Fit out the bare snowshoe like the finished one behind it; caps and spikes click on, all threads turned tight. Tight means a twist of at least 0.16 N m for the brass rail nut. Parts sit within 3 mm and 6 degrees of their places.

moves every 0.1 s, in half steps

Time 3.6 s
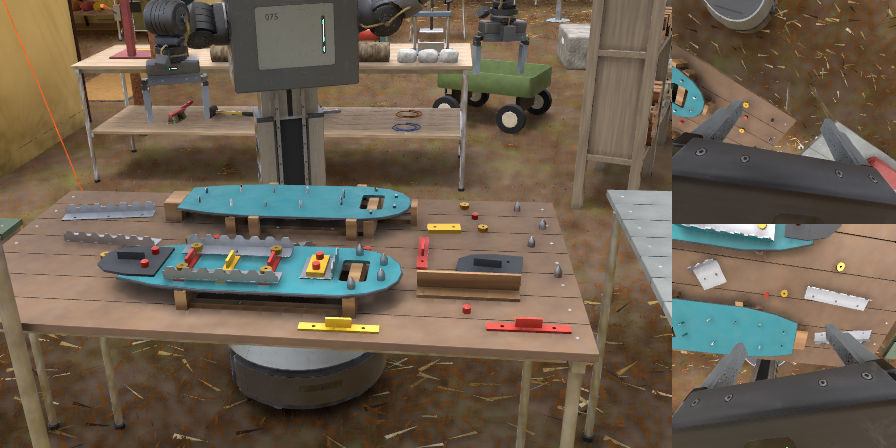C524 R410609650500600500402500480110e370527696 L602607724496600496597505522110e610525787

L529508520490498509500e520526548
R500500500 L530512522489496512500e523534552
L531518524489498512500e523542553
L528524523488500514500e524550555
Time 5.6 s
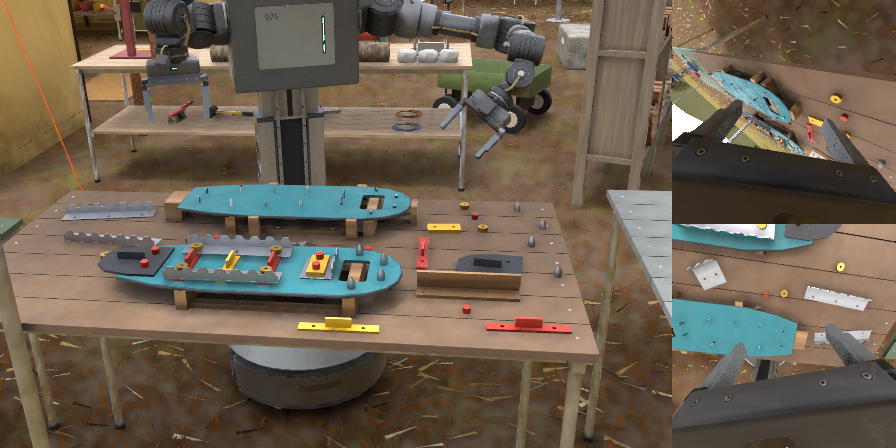C524 R410609650500600500402500480110e370527696 L571644699428565476564548440110e623594782

L395492426471548495500e475498382
L397488432471548488500e471480381
L405484440474548485500e464466386
L415484445475548481500e457452392
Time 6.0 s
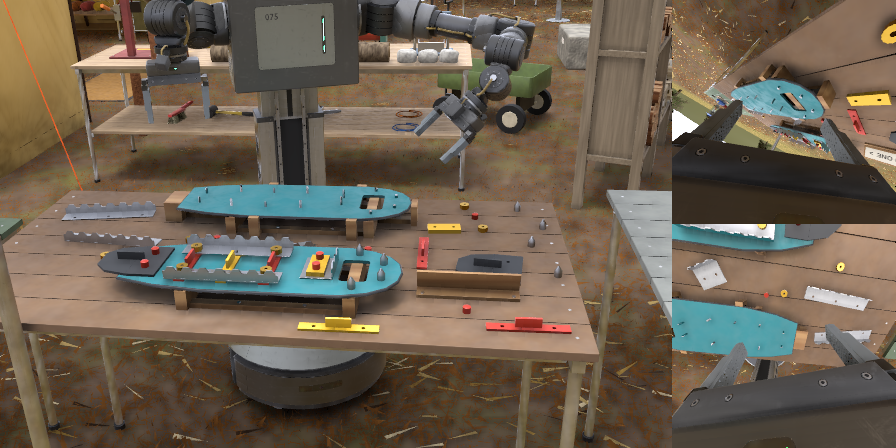C524 R410609650500600500402500480110e370527696 L551642685427568488542530414110e617591758

L430486453476546476500e455442399
L446492461478544471500e450434409
L464498467483540468500e448428416
L483502472486536462500e447424427
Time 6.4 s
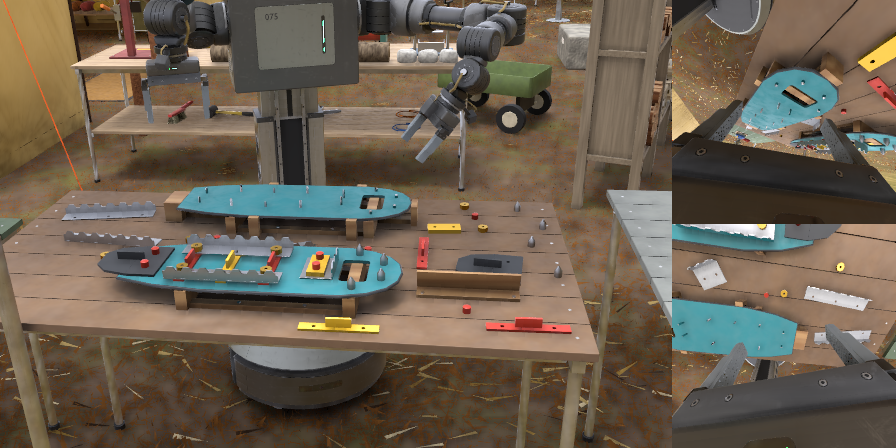C524 R410609650500600500402500480110e370527696 L541641678440580498518511402110e607578739

L502504474487534460500e446422437
L520504477489532457500e443420447
L533500479493526458500e446426456
L542496480493522458500e449432466
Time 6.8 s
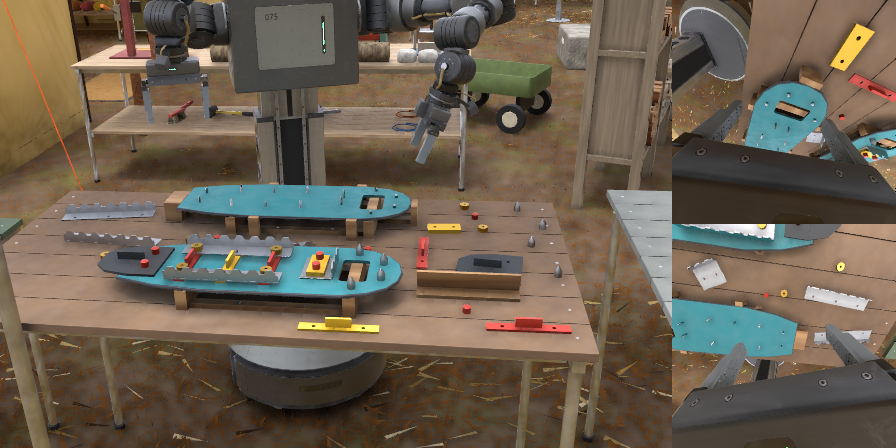C524 R410609650500600500402500480110e370527696 L545641673465594502499502400110e596563728

L546488481494520462500e451438471
L550486484495516464500e455444479
L548482485496512468500e462450485
L542480487497510471500e467458489
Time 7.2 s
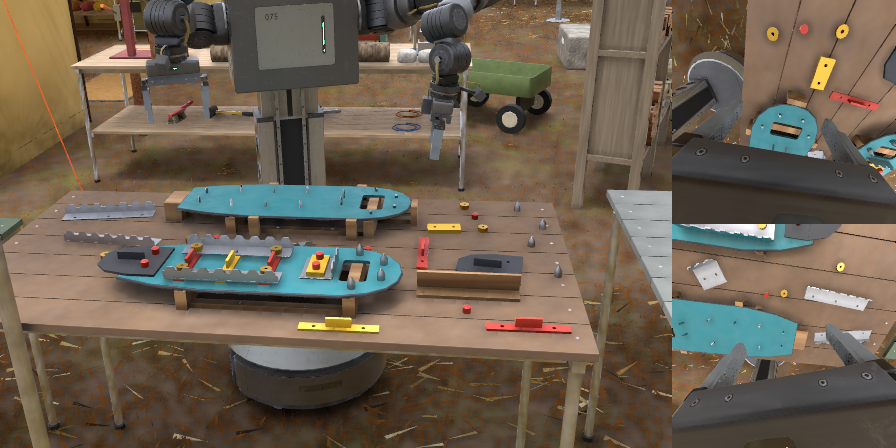C524 R410609650500600500402500480110e370527696 L554638669488599501488500401110e588552723

L534480489497510478500e472466490
L529484491498508482500e477472495
L521488493498504488500
L513492496499502492500
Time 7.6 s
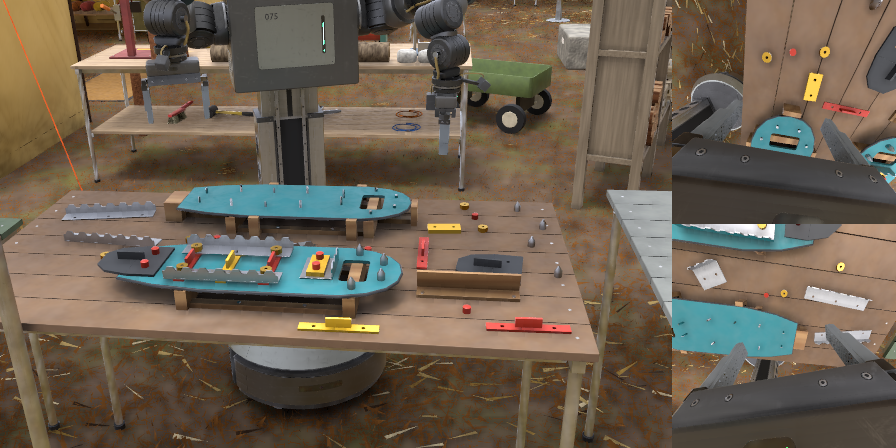C524 R410610650500600500402500480110e370527696 L560635668499600500483500401110e583546722

hold
hold
hold
R501510496500492500460 L492506494500512500460
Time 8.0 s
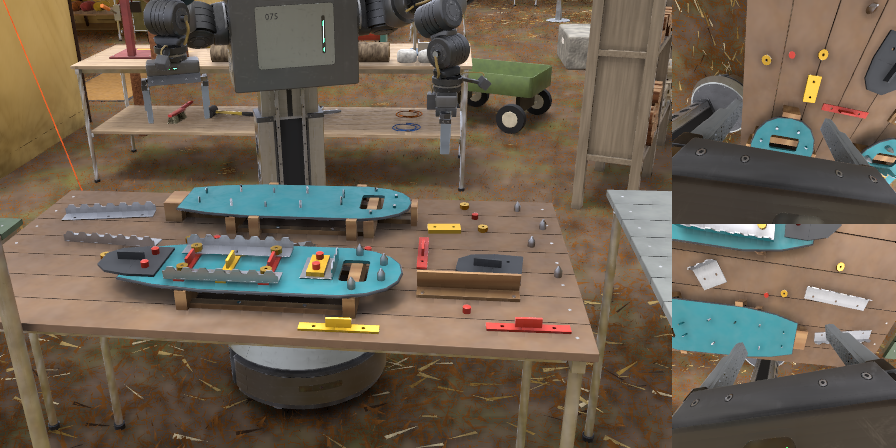C524 R410609650500600500402500479110e370527696 L560635668500600500483500401110e582546722

R505524490500482500460 L481514487500526500460
R510548478500466500460 L464528472500550500460
R514570466500452500460 L449538459500570500460
R520592456500436500460e527566454 L441546452500584500460e439532454
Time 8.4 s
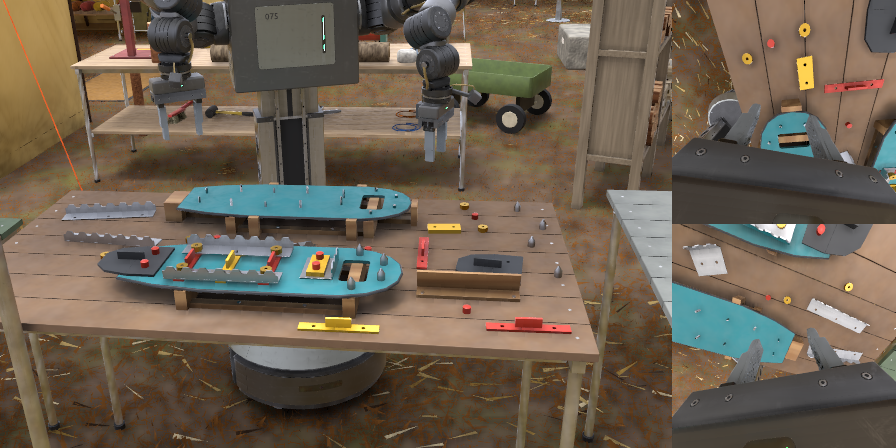C524 R413620645500600500411500454055e373531692 L552641662500600500447501415057e575548717

R522606451500426500460e529586447 L438548450498588501468e435538455
R522610451500422500472e532594450 L441546454498584501500e439542459
R523606453498424501500e537588457 L449538459498574501500e438536465
R521590460497434499500e535576466 L461528470500554500500e455532477
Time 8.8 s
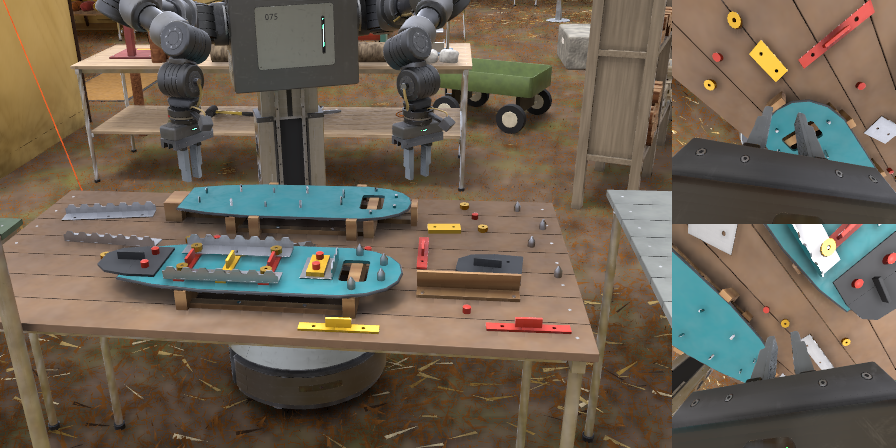C524 R417642635500600501446500416020e380548682 L541649653500600500411500455032e562556708

R518572469497448499500e533556477 L477518480498536501500e474526483
R512546479497466499500e522538484 L489508491498518501500
R506528487498478501500e514524491
R505512494e507514496
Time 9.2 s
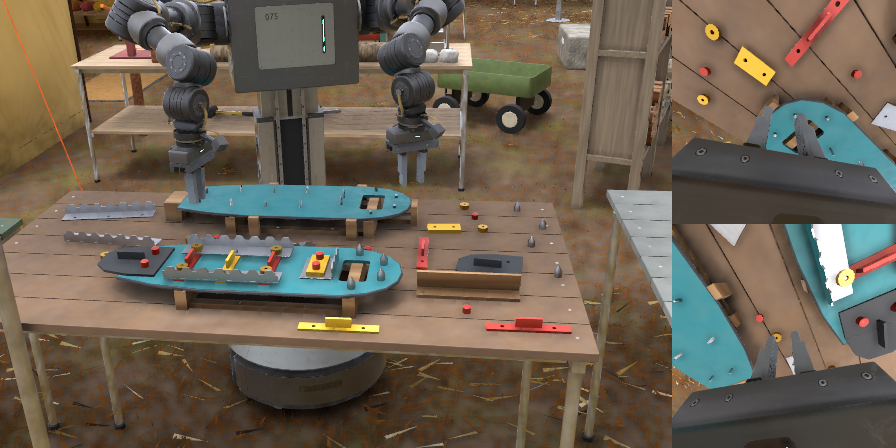C524 R419651631500600500466500406020e385557678 L539651651500600500406500466032e559559706

R502504499500496500500
hold
hold
hold
B503500504
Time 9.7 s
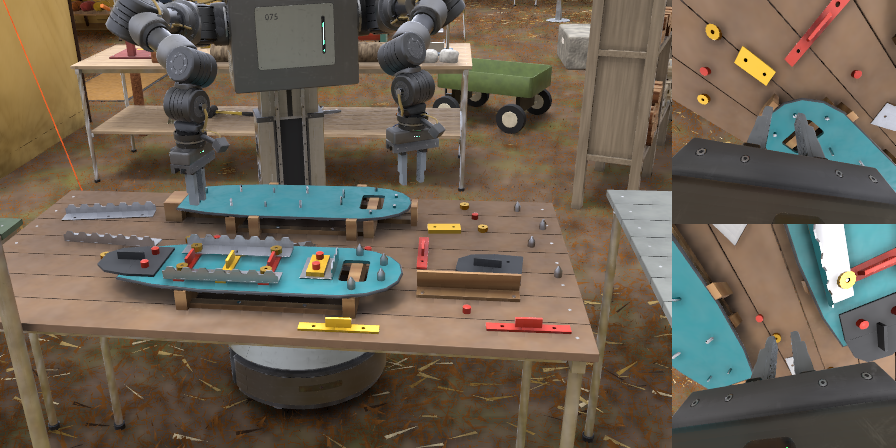C524 R419651631500600500467500406020e386558678 L539651651500600499406500466032e559559706

B512500515
B525501532
R506504494 L507506496 B537502548
R512506490 B546502559
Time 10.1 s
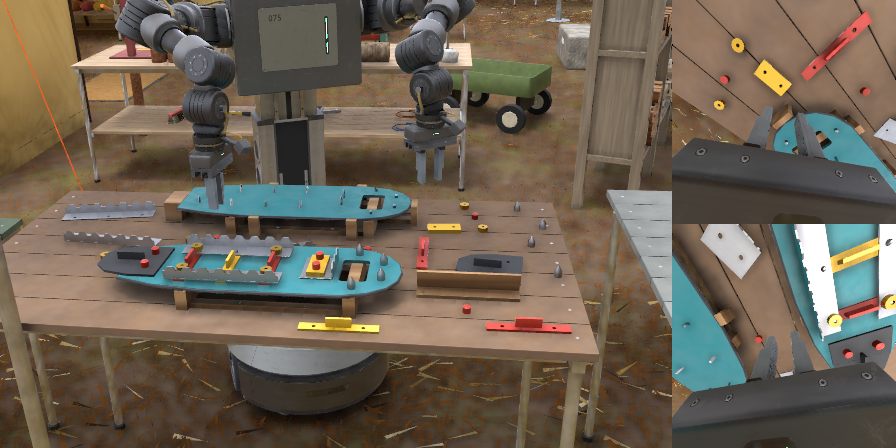C524 R435650619501600500475500403020e399558663 L553650650500600499409500457032e569559706

L510506497 B552503565
L503500501 B554503569
B553503569
L499498504 B549503562
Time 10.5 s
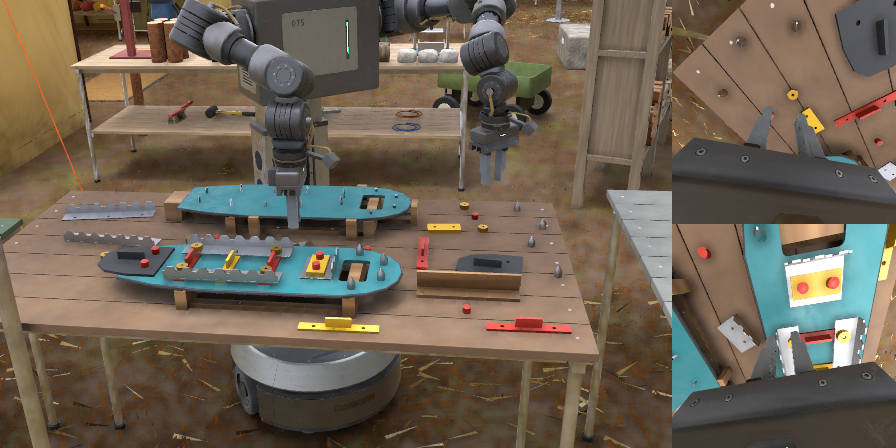C524 R479651595500600500495500400020e434558631 L589651648500600500420500440032e592559707

B541502553
B530501538
L494496502 B517501522
R489494506 L490492503 B508501506
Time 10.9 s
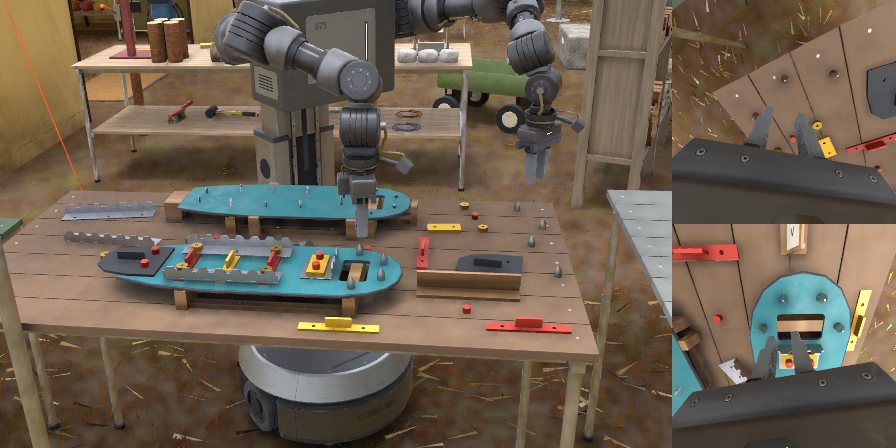C524 R509652585499600501507501400020e458558616 L611652651499600500428499431032e606559710

L487492504 B511501493
R490494503 L492492502 B523500483
B537500474
R506512487 L508512487 B549499468
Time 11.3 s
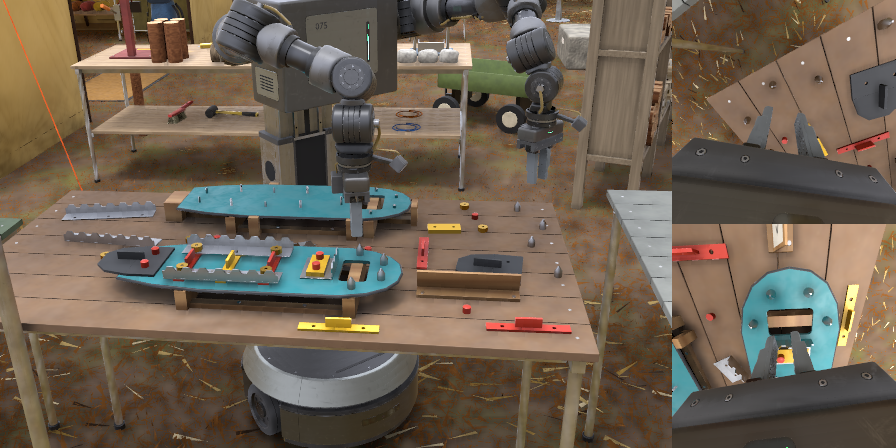C524 R505650578500600499503499400020e457558609 L609650640500600499425499434032e609559698

B556499464
B557498463
R493496504 B555498463
L495494504 B548499468
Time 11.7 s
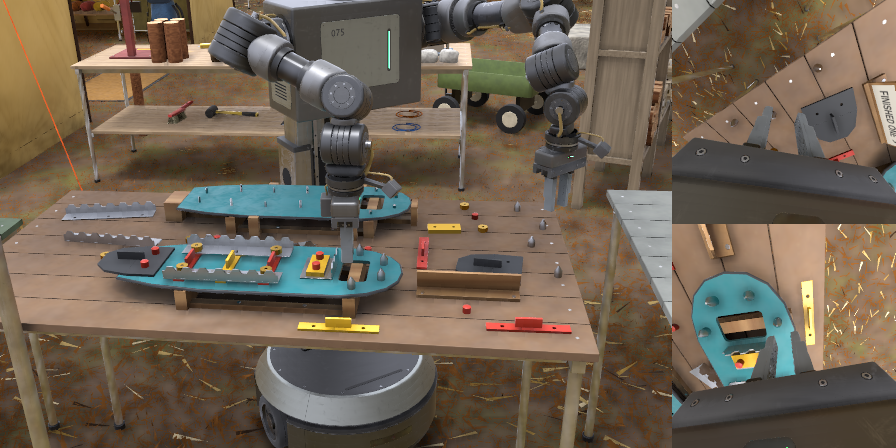C524 R499651555500600500492500400020e454558592 L609651606500600500418500442032e614559664

R499498503 B540499475
L503500501 B527499482
R504496505 L502498506500500500500 B514500490
hold
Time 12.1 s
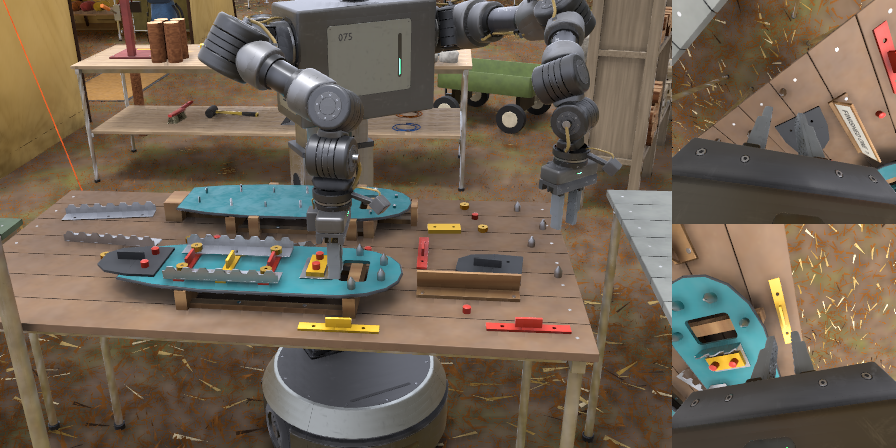C524 R494652543500600501487501401020e452558583 L608652587500600500415500447032e615559646

L497492511
hold
hold
hold
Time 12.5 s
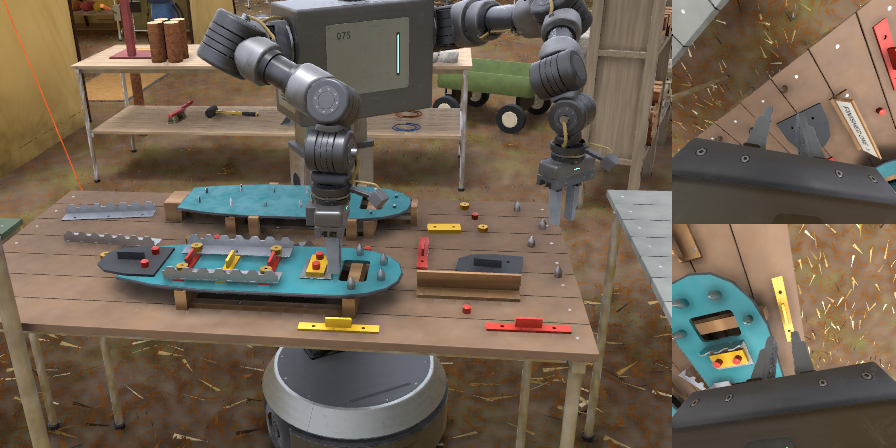C524 R494650545500600500487500401020e452558584 L608651589500600500415500447032e616559647

hold
hold
hold
hold
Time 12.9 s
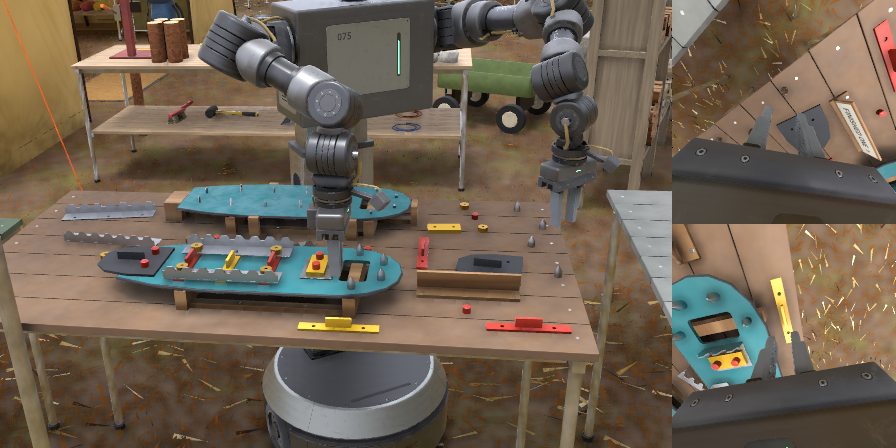C524 R495651544500600500487500401020e452558583 L608651589500600500415500447032e616559647

hold
R501512497 L501514497
R500526500 L500528500
R501552502 L501554502
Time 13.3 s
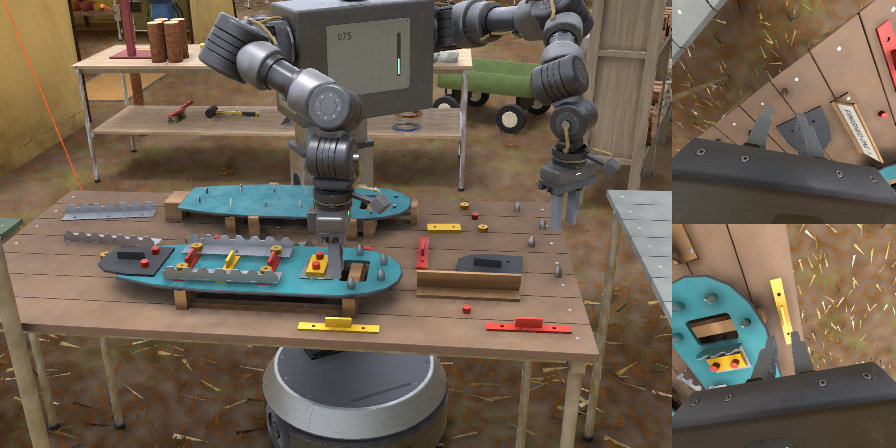C524 R495653544500600500487500401020e453559583 L608653588500600500415500447032e616561646

R500572500e501558491 L500576500
R499584498e506566492 L499588498
R499582498 L501586497
R500572500 L500574500e496562493
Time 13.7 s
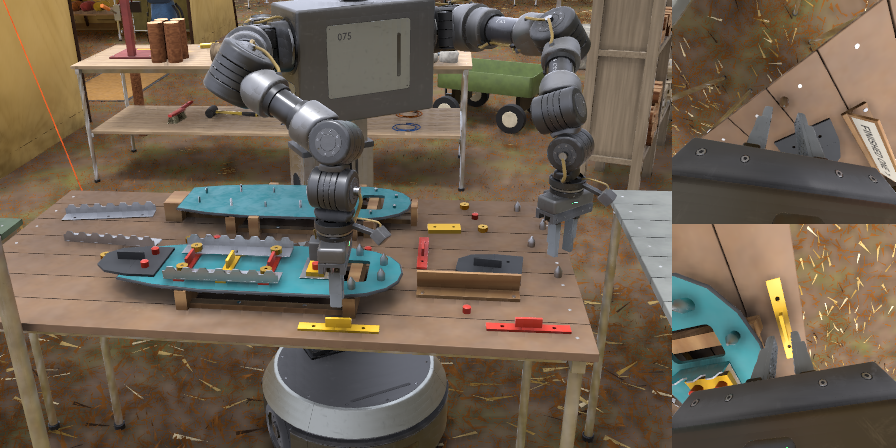C524 R495668544500600500487500401020e454571582 L608669588500600500415500447032e614572644

R501560502 L501562502e495558497
R501542502 L501546502
R500528500 L500530500
R500514500 L500514500
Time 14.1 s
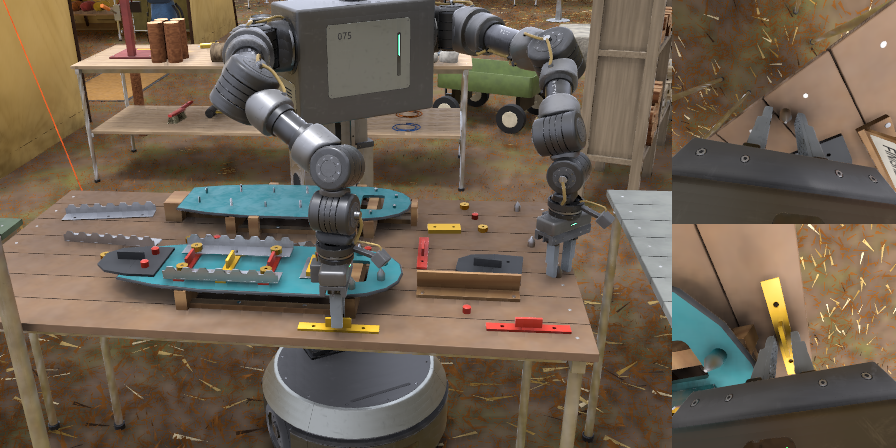C524 R495678544500600500487500401020e456578581 L608679588500600500415500447032e613581643

R500506500 L498506501
hold
R500500500500500500480 L500500500500500500468
hold
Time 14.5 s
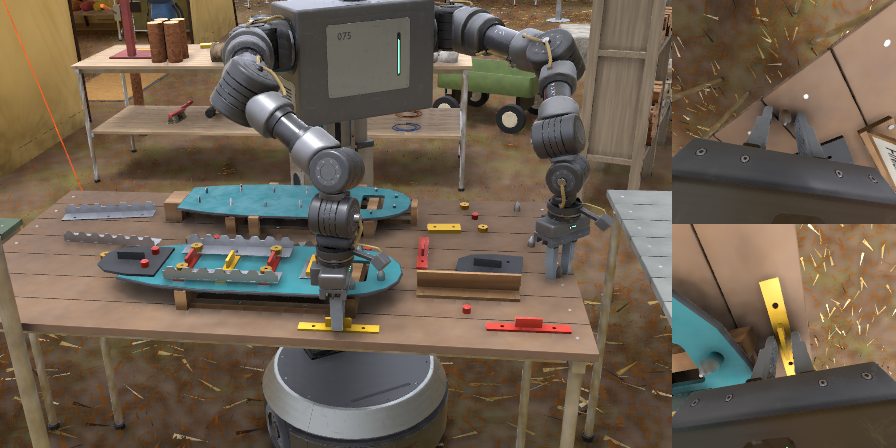C524 R495679544500600500487500401020e456578581 L608680588500600500415500447032e613582643

hold
hold
hold
hold
R501498502 L500496500
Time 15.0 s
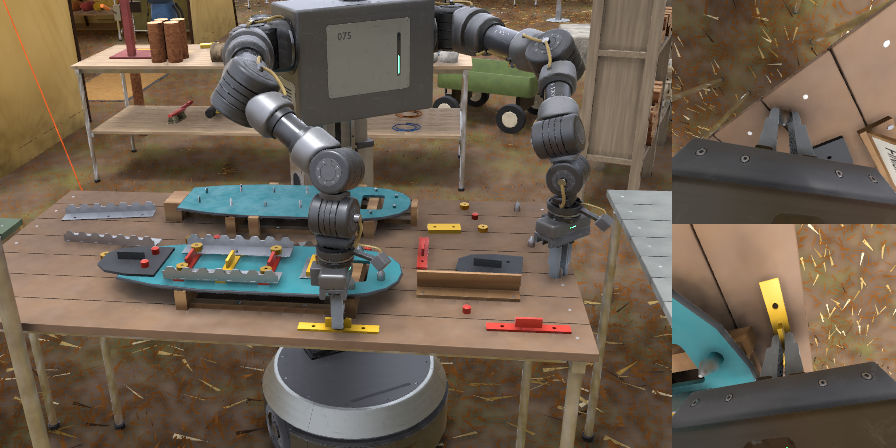C524 R495679544500600500487500401005e456578582 L608680588500600500415500447015e613582643

R501486502 L500484500
R500468500 L501466502
R500436500 L501434502
R498410501 L500406500
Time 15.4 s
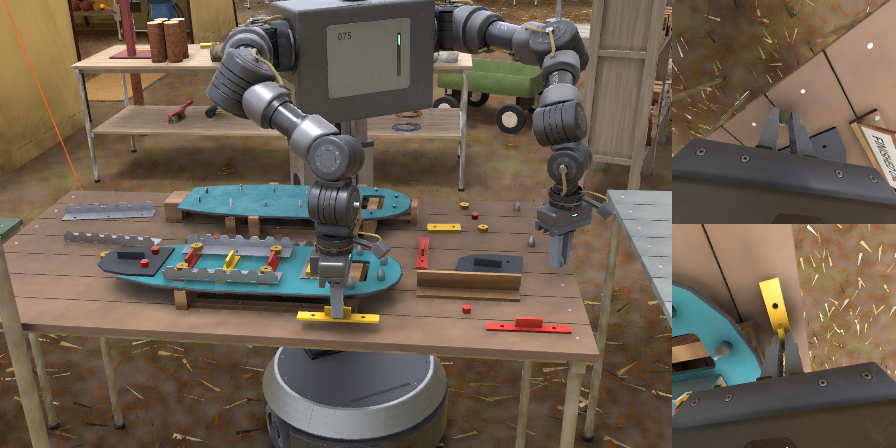C524 R495671544500600500487500401005e455574581 L608671588500600500415500447015e615577644

R501400502 L500396500
R499408503 L499404503
R500432500 L499430503
R500458500 L500456500
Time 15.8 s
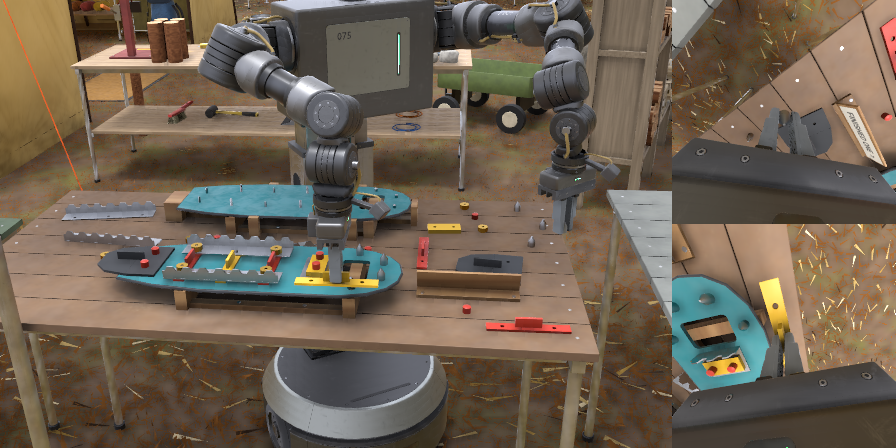C524 R495654544500600500487500401005e452563582 L608654589500600500415500447015e617564646

R500482500 L500480500
hold
hold
hold
hold
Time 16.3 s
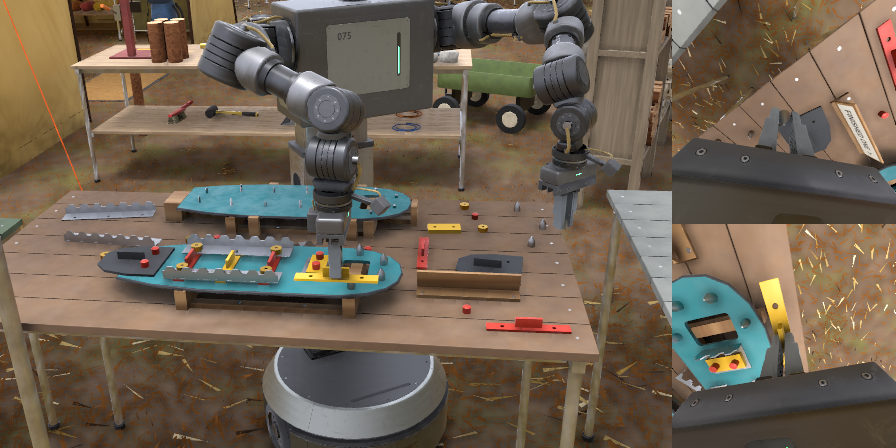C524 R495653544500600500487500401005e452562583 L608653588500600500415500447015e616563646

B493500495
B482500485
B469501475
L492492507 B457501466
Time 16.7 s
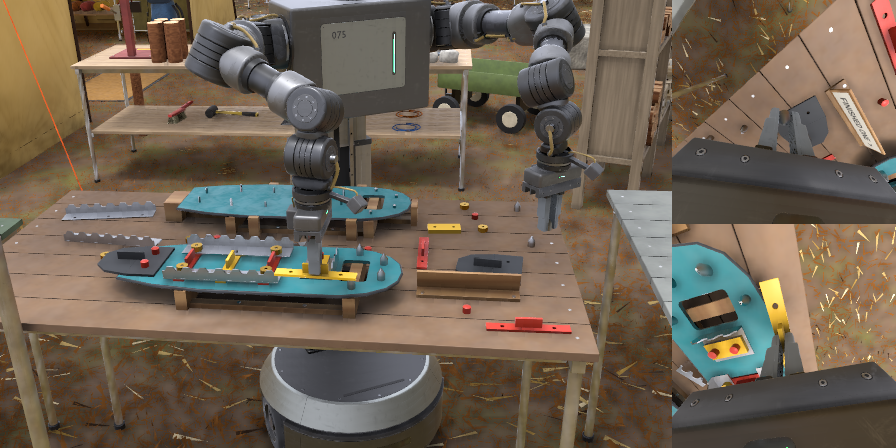C524 R482654552500600501481501402005e443562592 L598654590499600501412500452015e611563648

R490492509 B448502460
L495492510 B441502454
B437502451
R503500501 B435503450
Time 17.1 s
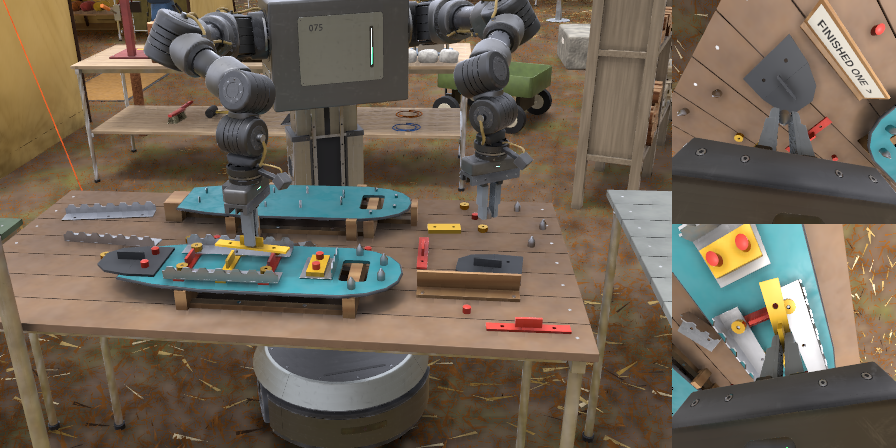C524 R450652583500600500468500405005e418562624 L570652604500600500407500464015e592563658

B439503450
B444502454
B451502462
B461501469
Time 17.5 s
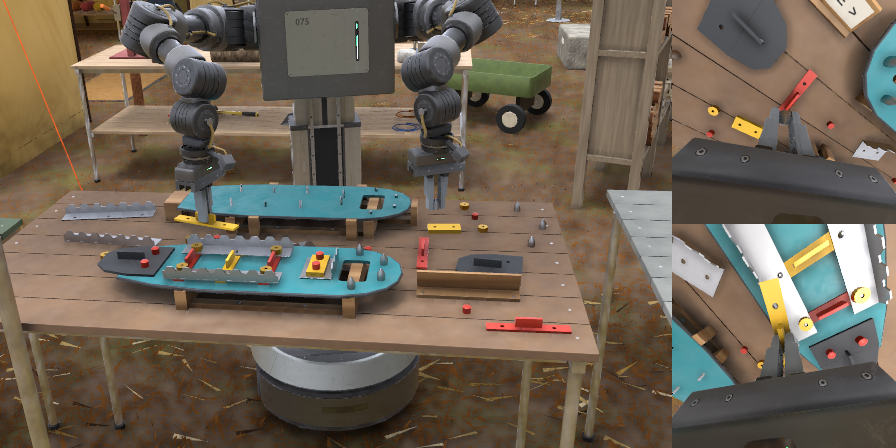C524 R424653613500600500456500410005e398562659 L546652618500600500403500477015e574563669

B473501478
R506504494 B486500489
L506506492
hold
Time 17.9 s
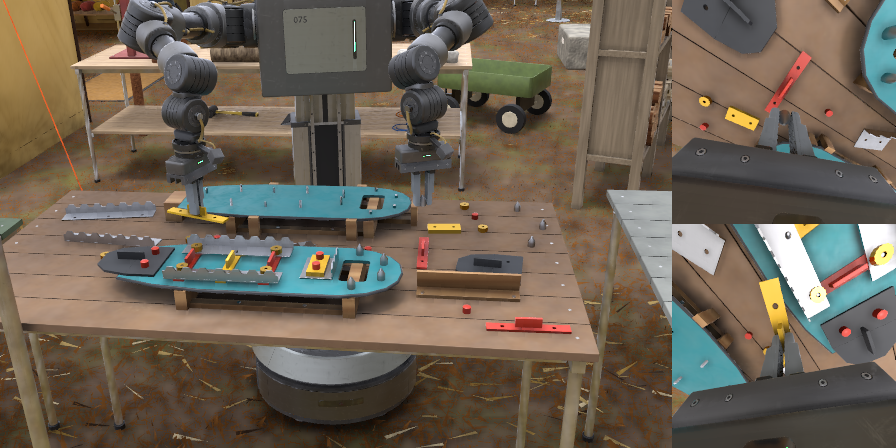C524 R421653619500600500453500412005e393562671 L542653622500600500402500480015e570563673

hold
hold
L497496505
hold
